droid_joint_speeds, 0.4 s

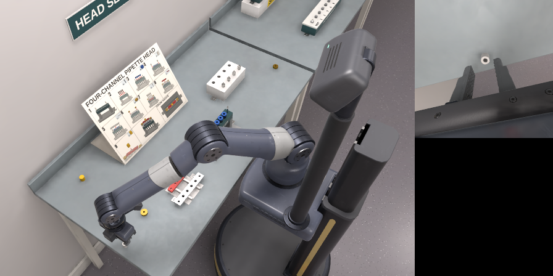R joints -58 66 45 0 69 -32, 393 529 59, 1 0 -100, -100 0 -1, 34. Torso joints 549. Base. Camera -111 793 1262, 33 -51 -79, -84 -55 1

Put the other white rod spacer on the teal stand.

[0.00, 0.04, 0.01, 0.00, -0.05, 0.00, 0.69, 0.000, 0.000, 0.000, 0.000]
